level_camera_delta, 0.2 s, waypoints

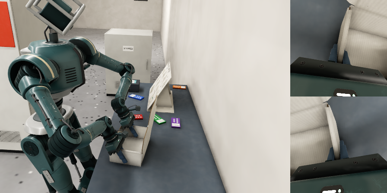R -68 727 895, 49 87 -10, -20 -1 -98, 9. L -24 727 1121, 50 86 -10, -20 0 -98, 10. Base. Camera 753, 2 40 92, 100 -4 0

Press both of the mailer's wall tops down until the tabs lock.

R501520497499500499498 L500521500499501500498 B500500500
